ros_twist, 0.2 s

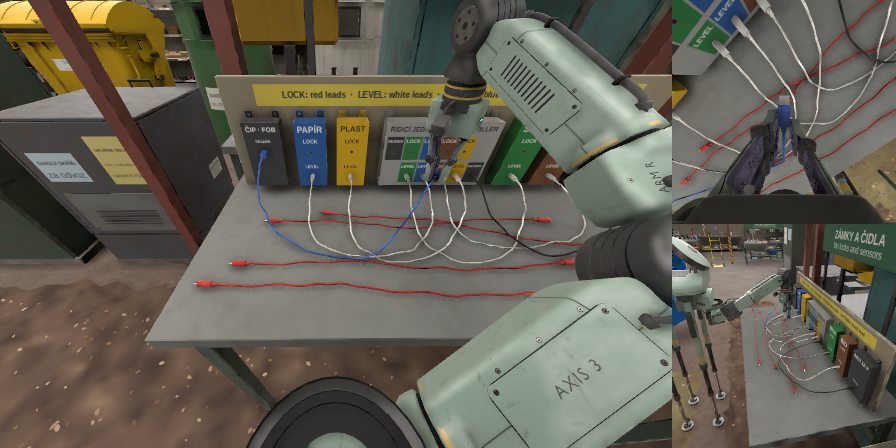R 684 -224 161, 4 -4 -100, -66 -75 0, 14. Base. Head 0 42. Camera 240 0 408, 74 0 -67, 0 -100 0

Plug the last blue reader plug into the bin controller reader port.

twist: {linear: {x: 0.089, y: 0.059, z: 0.002}, angular: {x: 0.01, y: -0.03, z: 0.74}}
gripper: {position: 0.000}
cmd_vel: {linear: {x: 0.000, y: 0.000}, angular: {z: 0.00}}
head: {pan: 0.00, tilt: 0.00}
